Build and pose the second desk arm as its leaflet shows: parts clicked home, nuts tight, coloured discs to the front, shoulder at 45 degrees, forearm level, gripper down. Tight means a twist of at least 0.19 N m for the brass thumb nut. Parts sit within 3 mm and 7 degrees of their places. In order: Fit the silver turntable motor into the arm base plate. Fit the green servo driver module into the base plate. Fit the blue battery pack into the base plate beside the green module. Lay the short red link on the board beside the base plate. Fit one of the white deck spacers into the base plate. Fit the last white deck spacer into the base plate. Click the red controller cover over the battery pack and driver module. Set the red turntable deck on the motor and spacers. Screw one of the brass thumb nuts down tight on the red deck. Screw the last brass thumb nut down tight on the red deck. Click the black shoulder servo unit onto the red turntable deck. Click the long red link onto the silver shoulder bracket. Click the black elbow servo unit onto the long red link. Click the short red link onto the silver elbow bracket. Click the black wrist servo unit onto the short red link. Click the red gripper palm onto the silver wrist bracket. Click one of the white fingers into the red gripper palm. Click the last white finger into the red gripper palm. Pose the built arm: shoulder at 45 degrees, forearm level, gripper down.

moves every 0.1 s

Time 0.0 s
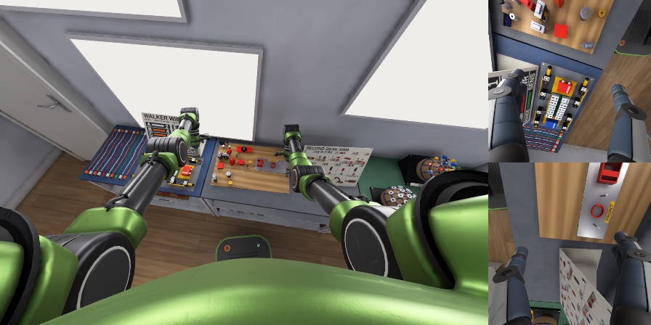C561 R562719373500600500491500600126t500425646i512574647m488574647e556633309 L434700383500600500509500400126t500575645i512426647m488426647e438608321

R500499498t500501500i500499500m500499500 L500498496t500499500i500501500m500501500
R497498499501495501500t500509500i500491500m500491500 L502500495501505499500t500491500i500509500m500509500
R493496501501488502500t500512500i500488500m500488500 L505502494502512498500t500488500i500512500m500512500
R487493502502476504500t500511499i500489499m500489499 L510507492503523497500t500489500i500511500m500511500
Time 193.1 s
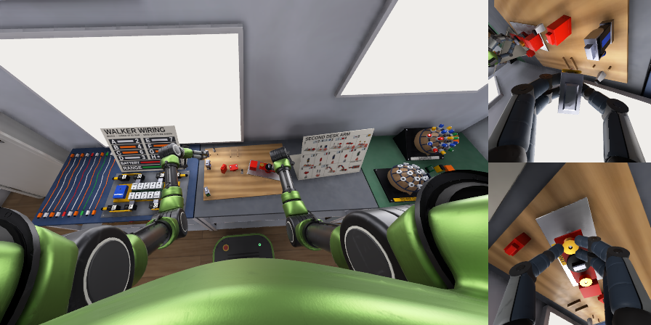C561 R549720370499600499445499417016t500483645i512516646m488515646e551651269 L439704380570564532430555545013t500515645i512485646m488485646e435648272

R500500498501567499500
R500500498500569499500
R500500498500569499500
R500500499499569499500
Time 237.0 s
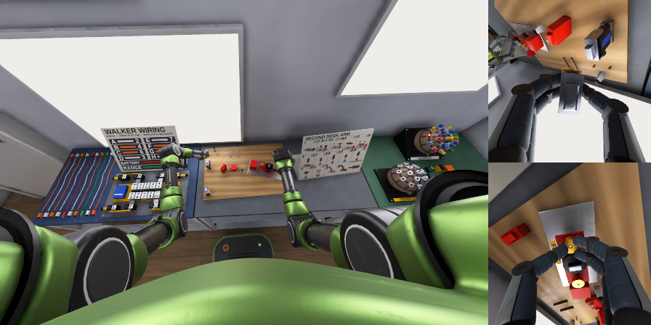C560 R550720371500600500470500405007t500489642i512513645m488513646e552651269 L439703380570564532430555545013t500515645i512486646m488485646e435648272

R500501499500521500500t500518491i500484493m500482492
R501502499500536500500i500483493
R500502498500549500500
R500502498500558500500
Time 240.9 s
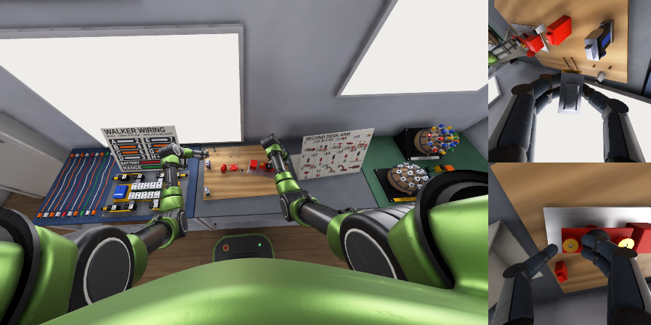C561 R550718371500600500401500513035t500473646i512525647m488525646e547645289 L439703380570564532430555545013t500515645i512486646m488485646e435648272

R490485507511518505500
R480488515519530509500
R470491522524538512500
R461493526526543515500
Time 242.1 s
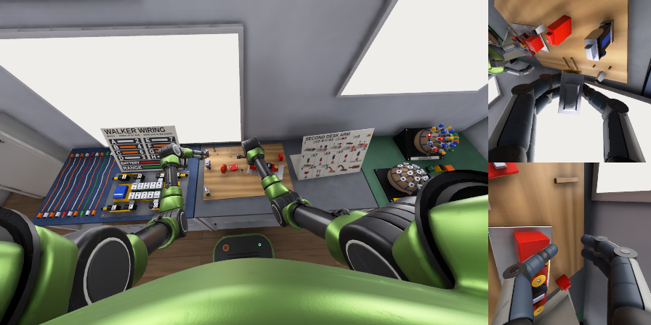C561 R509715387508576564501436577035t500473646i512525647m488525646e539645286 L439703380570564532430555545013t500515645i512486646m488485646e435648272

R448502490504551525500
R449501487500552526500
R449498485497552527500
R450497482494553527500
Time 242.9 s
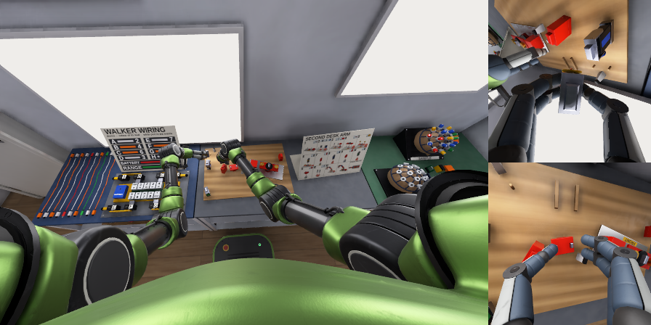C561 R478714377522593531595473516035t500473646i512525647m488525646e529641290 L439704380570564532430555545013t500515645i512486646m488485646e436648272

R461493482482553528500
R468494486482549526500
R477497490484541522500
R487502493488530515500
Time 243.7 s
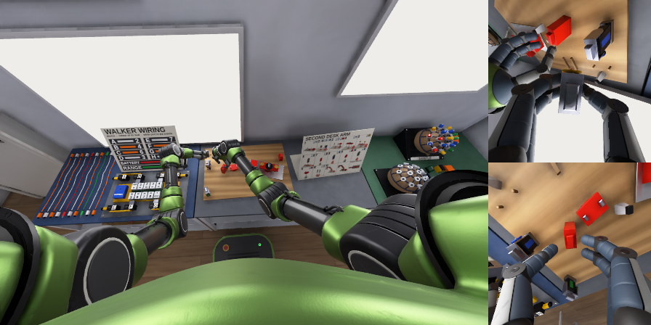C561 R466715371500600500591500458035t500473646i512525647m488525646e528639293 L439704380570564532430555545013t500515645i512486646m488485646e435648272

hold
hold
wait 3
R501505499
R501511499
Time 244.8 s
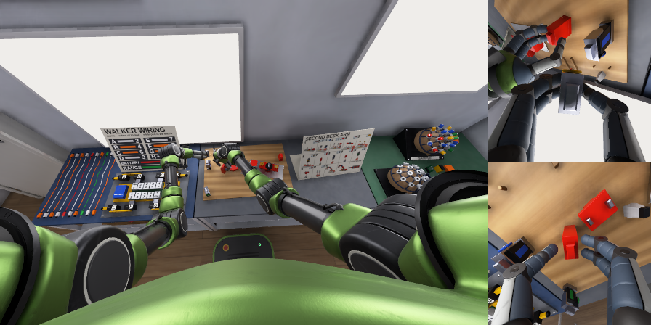C561 R466724371500600500591500458035t500473646i512525647m488525646e526637295 L439704380570564532430555545013t500515645i512486646m488485646e435648272

R501515499
R501509499
hold
R501501499
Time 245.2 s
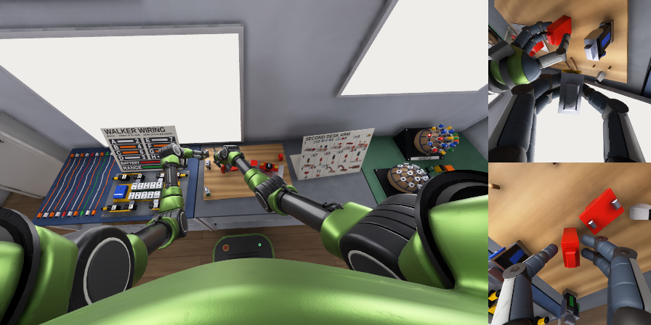C561 R466728371500600500591500458035t500473646i512525647m488525646e525636297 L439703380570564532430555545013t500515645i512486646m488485646e435648272

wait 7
R502499499
hold
hold
hold
Rt500505500i500496500m500496500
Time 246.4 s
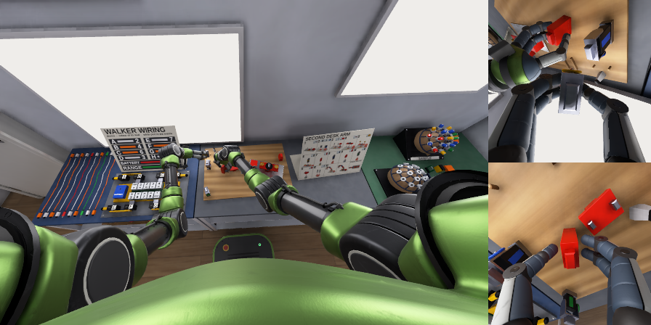C561 R466728371500600500591500459035t500473646i512525647m488525646e525636297 L439704380570564532430555545013t500515645i512486646m488485646e435648272

Ri500495500m500495500
Rt500505500i500495500
Rt500505500i500495500m500495500
Rt500505500i500495500m500495500
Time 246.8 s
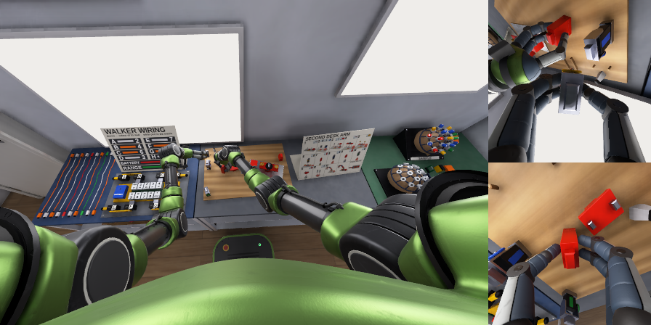C561 R466728371500600500591500459023t500479646i512520647m488520646e525636297 L439704380570564532430555545013t500515645i512486646m488485646e435648272

Rt500505500i500495500m500495500
Rt500501500i500495500m500498500
Rt500512495i500491497m500491497
Rt500525487i500482492m500482492
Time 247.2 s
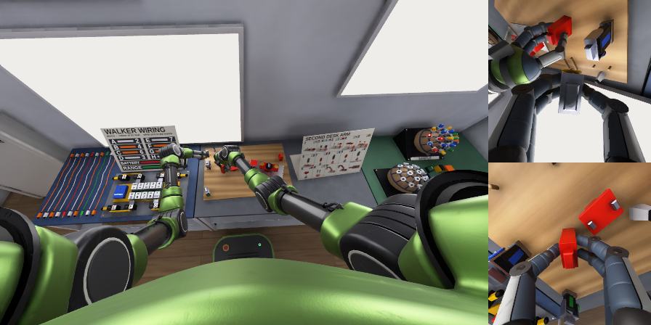C561 R466728371500600500591500459018t500482646i512517647m488517647e525636297 L439704380570564532430555545013t500515645i512486646m488485646e435648272

Rt500533480i500475487m500474487
Rt500531482i500474487
Rt500530483m500473487
Ri500473487
Rt500529484
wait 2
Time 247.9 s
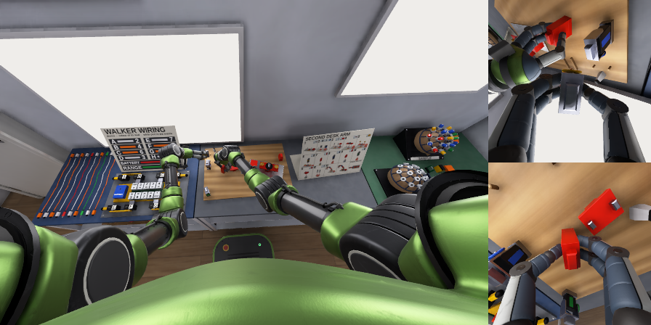C561 R466728371500600500591500459015t500485644i512517647m488517646e525636297 L439704380570564532430555545013t500515645i512486646m488485646e435648272

R501494498
R502488500
R507477506501498498500
R515468514501495497500 L502499499500499499500
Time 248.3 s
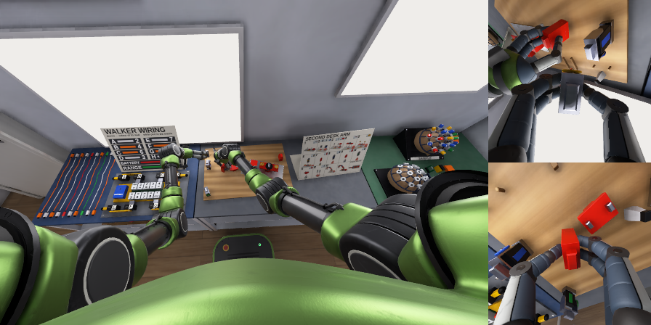C561 R467724372501600501591500460015t500485644i512517647m488517646e526637296 L439703380570563532430555545013t500515645i512486646m488485646e436648272

R530464522501493495500 L508500499497496497500
R546466528500492495500 L517502499494490493500
R561474528498493496500 L530504500489483488500
R570482525496495497500 L541506500485476484500
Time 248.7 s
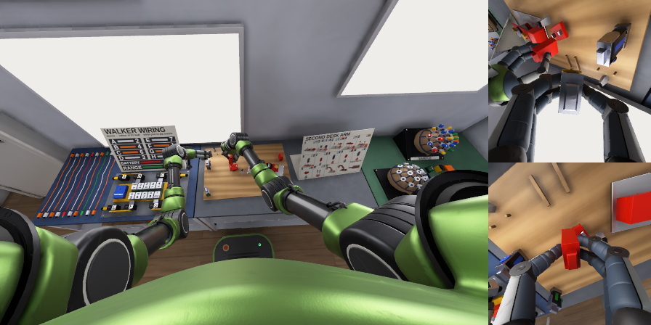C561 R482714381506600500594495467015t500485644i512517647m488517646e531637298 L445704381572560536431565532013t500515645i512486646m488485646e437648271

R574486523496497499500 L551507500481470481500
R575488522496498500500 L557508499479466479500
R575487522497498501500 L560508498477463478500
R576487520497499502500 L561508498476461478500
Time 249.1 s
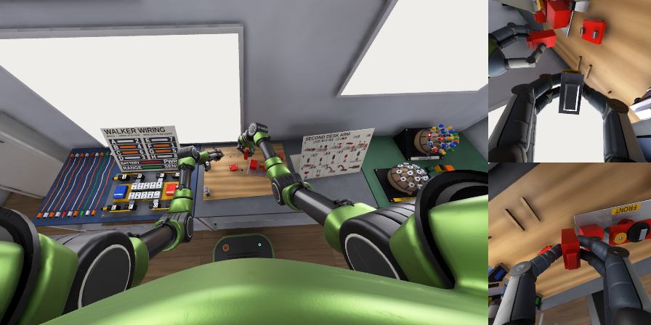C561 R505710389505600497595494470015t500485644i512517647m488517646e539637302 L463707381569553550444582490013t500515645i512486646m488485646e441649270

R576487519498499502500 L562507498475460478500
R576487518499499502500 L562507497475460479500
R576486517501499503500 L562506496475460480500
R574485515501500503500 L562505495475460481500
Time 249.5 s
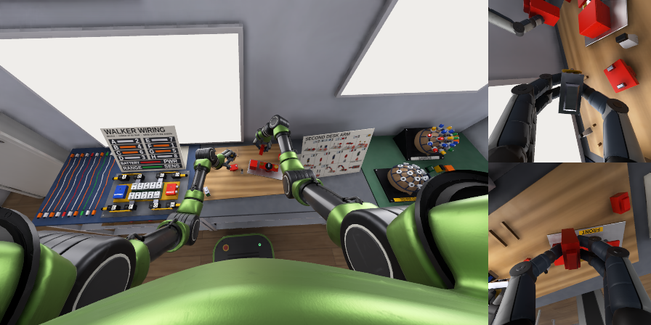C561 R530706395502600496596497471015t500485644i512517647m488517646e549635306 L482709381556553564478583449013t500515645i512486646m488485646e446649269

R567485513502500503500 L562504494475459481500
R556487510t500528485i500473486 L561503493474459482500
R541490507502500501500 L561502492474458482500
R528493504 L560500491473458482500
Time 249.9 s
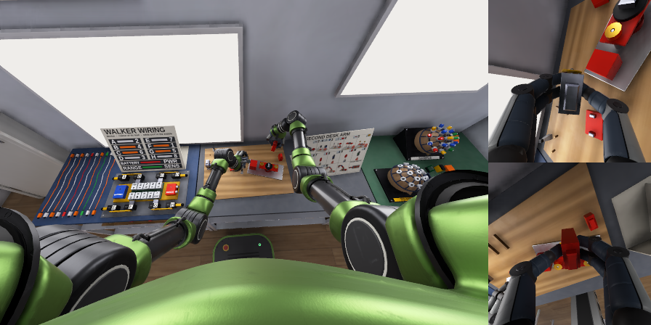C561 R547702399499600498596500471015t500485644i512517646m488517646e557633309 L502711380536563569524565428013t500515645i512486646m488485646e452648272

R515496501 L560499490473457483500
L559497488472457483500
R502498499 L559496487472456484500
L558495486472455484500
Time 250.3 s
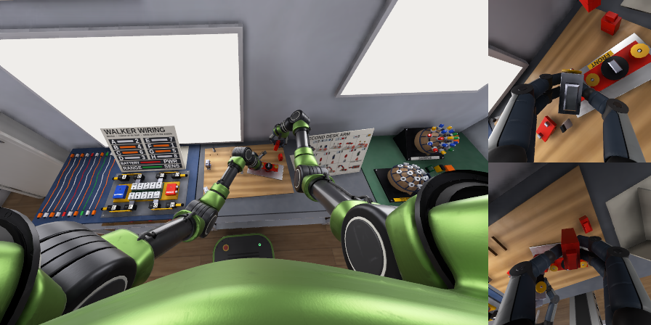C561 R550702399499600498596500471015t500485644i512517646m488517646e559633309 L521711377517578560568535435013t500515645i512486646m488485646e460644277

L555494486472454484500
L551494487472454485500
L539496490475460487500
L527500492480468490500
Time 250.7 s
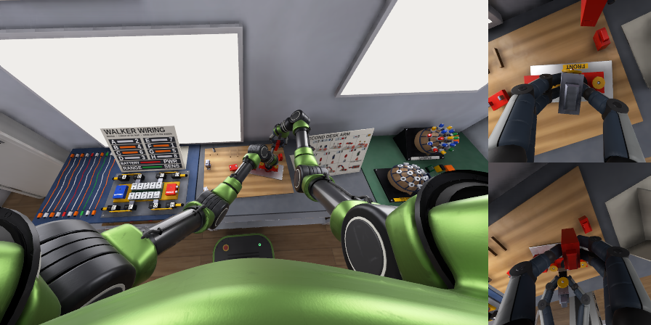C561 R550702399500600498596500471015t500485644i512517646m488517646e558633309 L536710373505591540595508470013t500515645i512486646m488485646e470639284

L514504495488480494500
L505507497
Rt500528486i500472486m500472486 L501505498498496499500
L499503498
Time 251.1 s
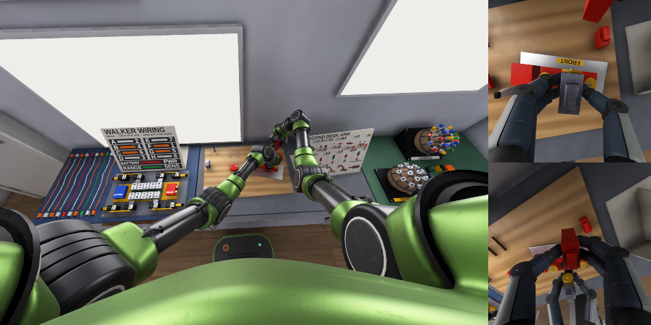C561 R550702399500600498596500471015t500484644i512517646m488517646e559633309 L538712372504594533598503482013t500515645i512486646m488485646e473636287

hold
hold
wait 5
R498499499 L498499499
R497499499
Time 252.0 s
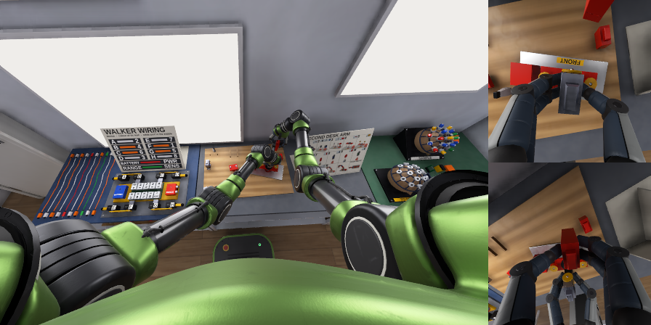C561 R550702399500600498596500471015t500484644i512517646m488517646e559633309 L538712372504594533598503482013t500515645i512486646m488485646e473636287

Lt500470483i500526487
hold
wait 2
L498500499501501499500
L497501499501501498500
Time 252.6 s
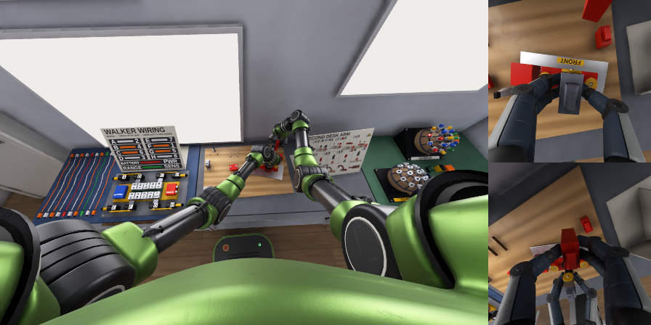C561 R549702399500600498596500471015t500484644i512517646m488517646e558633309 L538712372504594534598502482013t500515645i512485646m488485646e473636287

L497502499501502497500
L497502499
L497503499
L498504499
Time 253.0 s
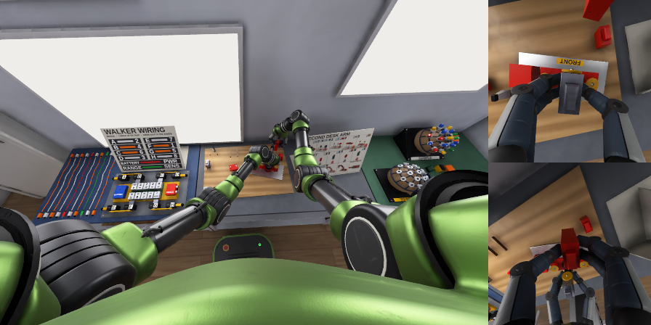C561 R549702399500600498596500471015t500484644i512517646m488517646e558633309 L538713372507594534598500480013t500515645i512485646m488485646e472636286

L499504499
L500503499
L499503499500500499500
L499503498
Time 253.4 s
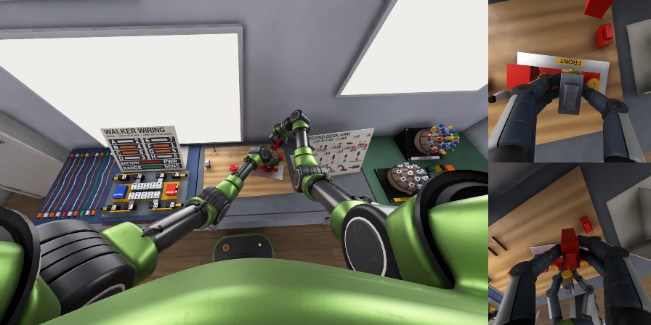C561 R549702399500600498596500471015t500484644i512517646m488517646e558633309 L537715373507594534598500480013t500515645i512485646m488485646e472636287

hold
hold
hold
hold
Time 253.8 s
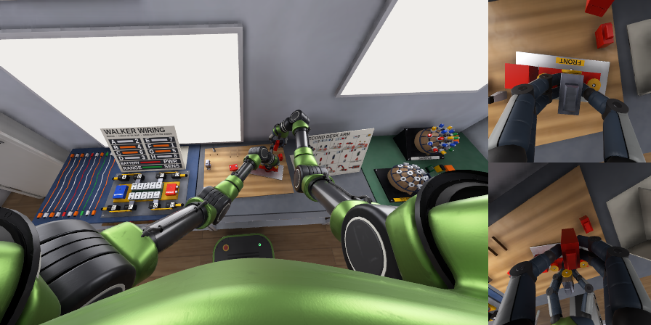C561 R549702399500600498596500471015t500484644i512517646m488517646e558633309 L537716372508594534598499480013t500515645i512485646m488485646e472636287

Rt500527486i500472485m500472485
L499500499
L499503499
L499506499
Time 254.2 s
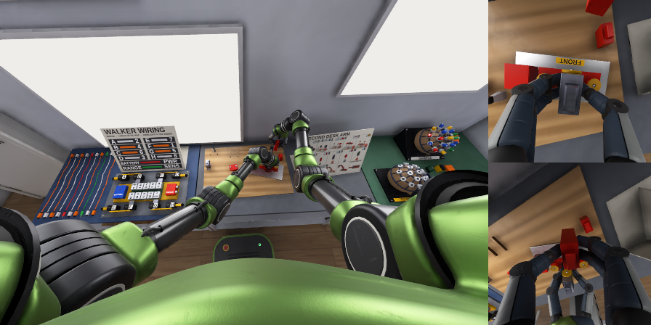C561 R549702399500600498596500471015t500484644i512516646m488516646e558633309 L537716372508594534598499480013t500515645i512485646m488485646e472636287

L499508499
L499508500
L499510499
L499511499
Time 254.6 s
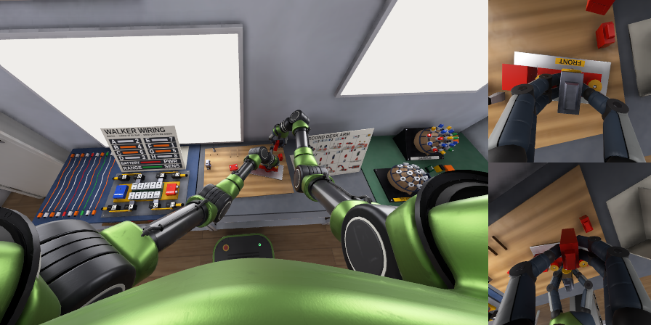C560 R549702400500600498596500471015t500484644i512516646m488516646e559633310 L538717374508594535598499480013t500515644i512485646m488485646e473635290

hold
L498507499t500470482i500525488m500525489
L498502498
L498499497
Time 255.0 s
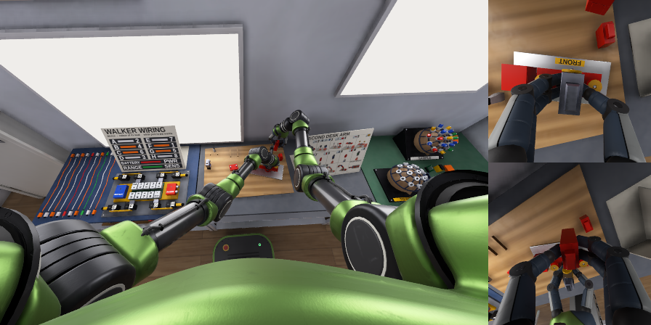C560 R549702400500600498596500471015t500484644i512516646m488516646e559632311 L538718374508594535598499480013t500515644i512485646m488485646e474634290

L498497497
L498496497
L498496497
hold
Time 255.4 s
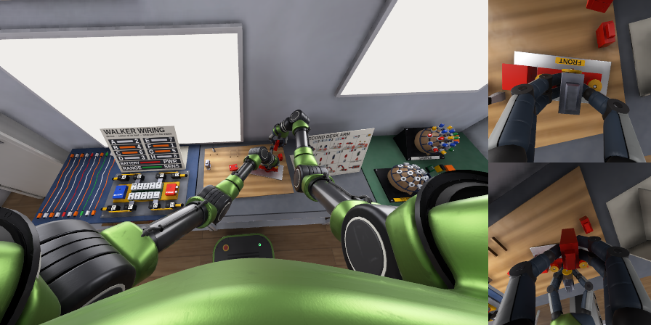C561 R549702399499600498596500471015t500484644i512516646m488516646e558633309 L537717372507594534598500480013t500515644i512486646m488485646e472635287

hold
hold
R499498498
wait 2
L499497498t500483493i500513495m500513495
L499498499t500501500i500501500m500501500
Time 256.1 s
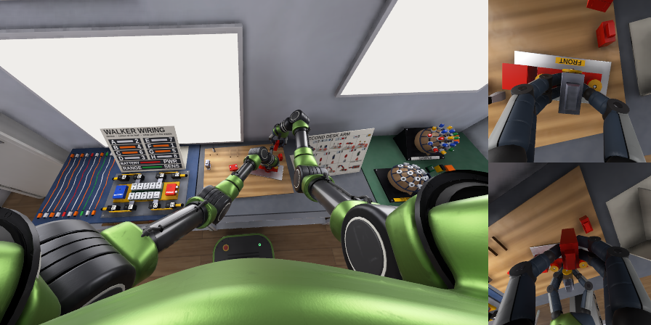C561 R549702399500600498596500471015t500484644i512516646m488516646e558633309 L537717372507594534598500480014t500516644i512485646m488485646e472636287

Lt500501500i500499500m500499500
Lt500502500i500497500m500497500
L499495497t500502500i500496500m500496500
L498491496t500506500i500492500m500493500
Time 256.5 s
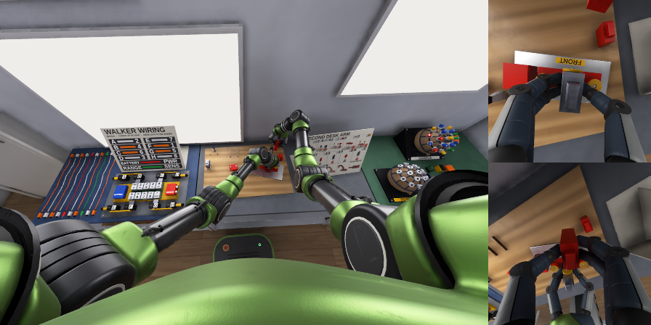C561 R549702399500600498596500471015t500484644i512516646m488516646e558633309 L537717372508594534598499480021t500520645i512482646m488481646e472636287

L497484493t500507500
R499498498 L497478490m500495500
R496495494 L497470488
R493492489500499499500 L495466487501502501500i500499500
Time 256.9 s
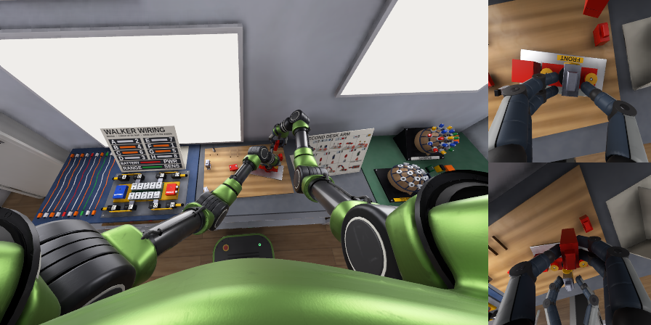C561 R549701398500600498596500471015t500484644i512516646m488516646e558633309 L537709369508594534598499480033t500526645i512476646m488475646e470639283

R489487481501498499500 L488469486506512507500
R485483474501497498500 L478476487511523513500
R483479467502497498500 L464487490515534520500
R481476462502497497500 L452497494518540524500
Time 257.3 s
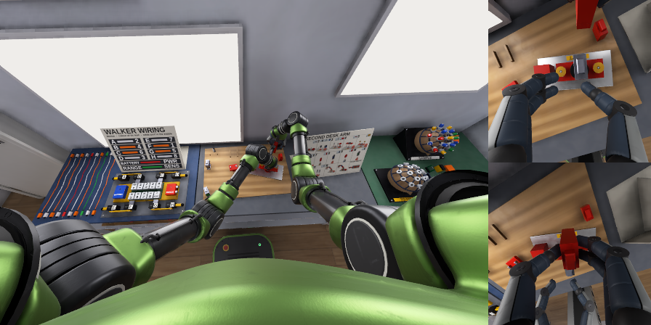C561 R544696391501600500596499473015t500484644i512516646m488516646e556639301 L529702366504590544588517457034t500526645i512476646m488475646e466643277

R480476456502497497500 L444505498518542526500
R479478453500497497500 L440510500517543527500
R482486457498498497500 L438512502515542527500
R486494466496498497500 L437514503513542528500
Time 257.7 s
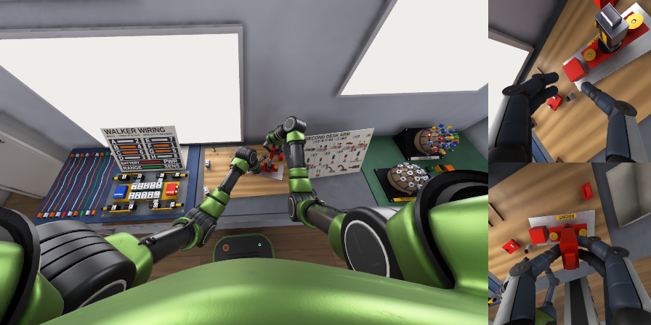C560 R539690377505600501597495476015t500484644i512516646m488516646e554646288 L510705367504581559550550429034t500526645i512475646m488475646e459647271

R491502479 L436514504511541528500
R496506489 L436514505509541528500
R498505496t500527487 L436513505507541528500
R499503498 L436512505505541528500
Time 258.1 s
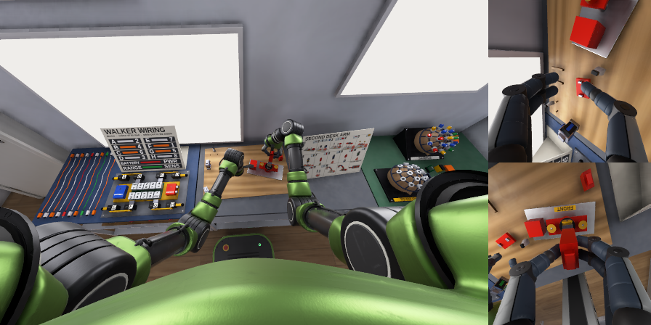C561 R537691373506600498597494477015t500483644i512516646m488516646e553647285 L490709369509576565497565424034t500526645i512475646m488475646e454649267

L436511504503541528500
L436509504501540529500
L436508503498540529500
L436506503496540530500
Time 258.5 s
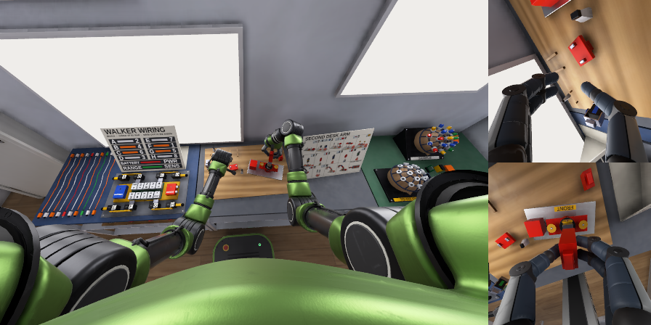C560 R537692373506600498597494477015t500483645i512515645m488515645e553647285 L470713370513579560445556438034t500526645i512475646m488475646e450650265

L436505503494541531500
L438503502492541531500
L440500501490542532500
L444498501489542532500
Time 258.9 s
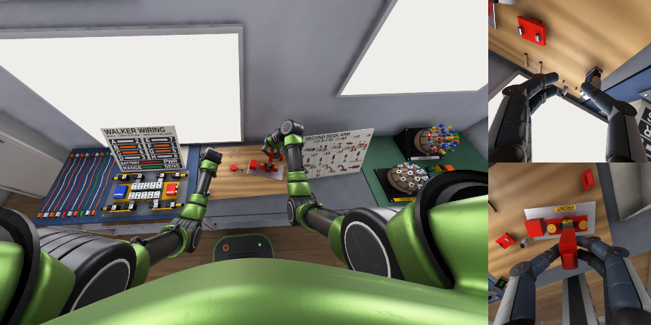C561 R537692373506600498597494477015t500483645i512515645m488515645e553647285 L450714370510588546409527469034t500526645i512475646m488475646e448650265

L456498501489537528500
L469500501490530523500
L483504502494519515500
L492507503497510508500
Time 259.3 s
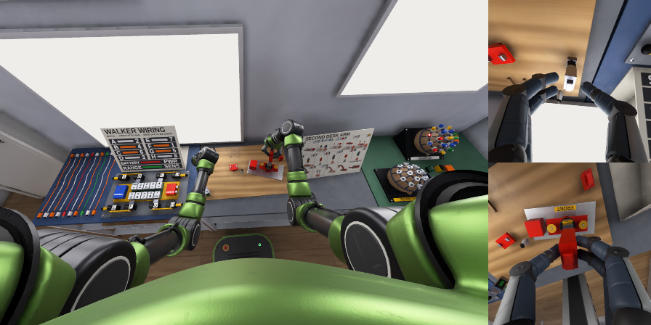C561 R537692373506600498597493477015t500483645i512515645m488515645e553647285 L440714371501594535400502498034t500526645i512475646m488475646e447650266

hold
L499503501
hold
hold
hold
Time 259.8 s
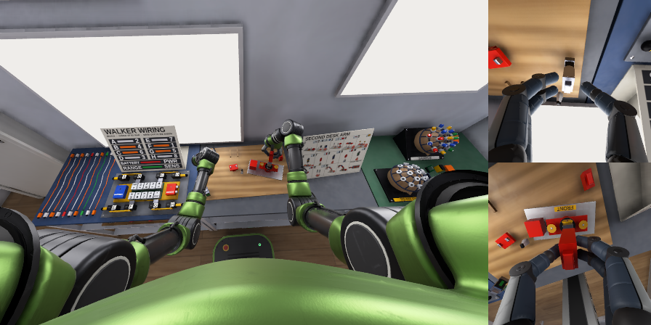C561 R537692373506600498597493477015t500483645i512515645m488515645e553647285 L440716371500594534400500500034t500526645i512475646m488475646e447649267

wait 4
R501500499t500529486m500474487 L501500499
hold
hold
hold
R501500499500500501500 L500506503
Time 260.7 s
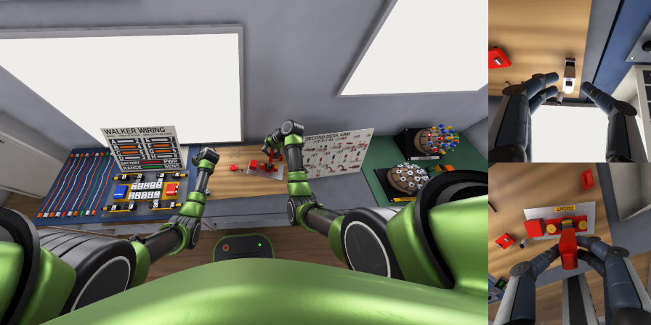C561 R538692373506600498597494477015t500483645i512515645m488515645e553647285 L440716371500594534400500500034t500526645i512475646m488475646e447649267

R501501499501499503500 L500514506
R502501499502499505500 L500526510
R502502499502499505500 L500535513
R502503499 L500535512
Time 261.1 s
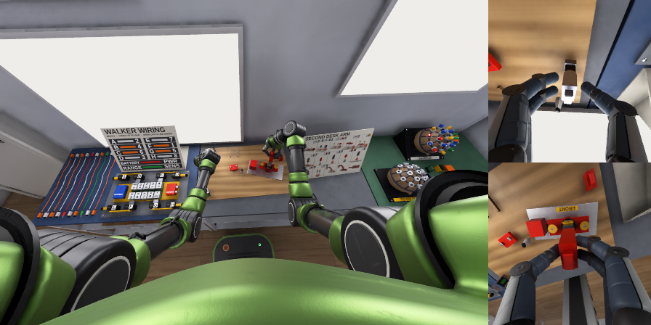C561 R538692373502600500598498478015t500483645i512515645m488515645e554647284 L440725375500594534400500500034t500526645i512475646m488475646e447648272

R501504499 L500529510
R500504498 L500520506
R500504498 L500512504
R500504498 L500506501
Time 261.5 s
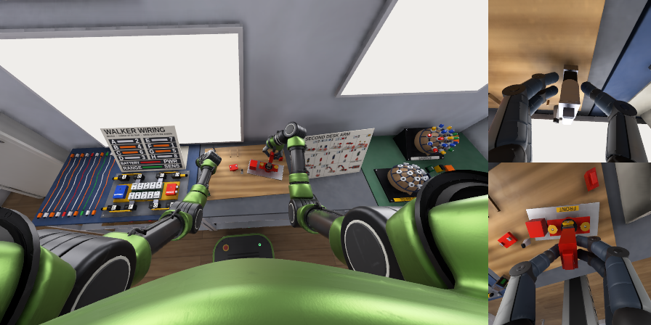C561 R538694373501600500598499478015t500483645i512515645m488515645e554647283 L440732377500594534400500500034t500526645i512475646m488475646e448645279

R500503499 L500502500
hold
R500501499
hold
hold
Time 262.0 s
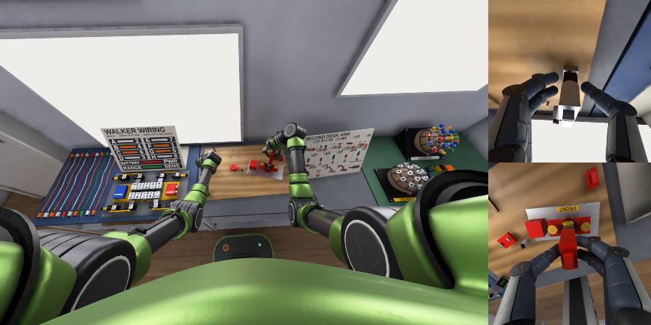C561 R538695373501600500598499478015t500483645i512515645m488515645e554647283 L440732378500594534400500500034t500526645i512475646m488475646e448645279

hold
R500502499 L500499499500501501500t500497500i500504500m500504500
R500505499 L499499499t500496500
R500508499 Li500504500m500504500
R500510499 Lt500496500i500504500m500504500
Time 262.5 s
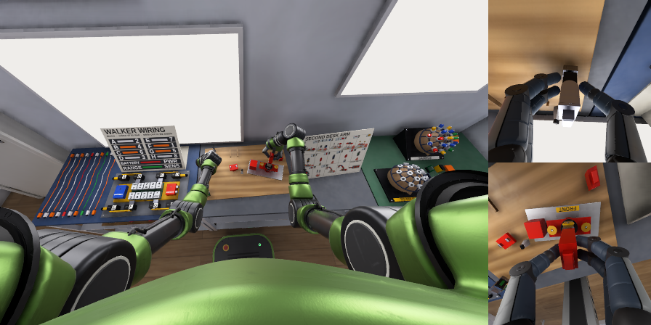C561 R538696373501600500598499478015t500483645i512515645m488515645e554648283 L440732378500594534400500501027t500523645i512479646m488479646e448645279

R500510499 Li500504500m500504500
R501512499 Lt500496500i500504500m500504500
Li500504500m500504500
R501510499t500532481i500476489m500476489 Lt500496500i500505500m500504500
